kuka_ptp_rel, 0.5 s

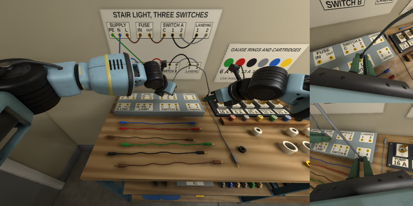R joints 131 62 -103 117 72 -52 40, 572 -246 155, 61 28 -75, 39 -92 -3, 12. L joints 126 10 -102 81 70 -48 49, 645 -70 140, 56 -39 -73, -56 -83 0, 12. Torso joints 411. Base. Head 0 42. Camera 195 0 464, 74 0 -67, 0 -100 0

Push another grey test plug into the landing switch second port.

R: PTP_REL {A1 -1.45, A2 -1.27, A3 -0.13, A4 -7.99, A5 2.87, A6 2.26, A7 -5.42}
R: GRIP(0.4)
L: PTP_REL {A1 -5.89, A2 -10.11, A3 -0.19, A4 -19.35, A5 4.09, A6 4.40, A7 -10.61}
L: GRIP(0.3)
SET_torso({t1 1.0})
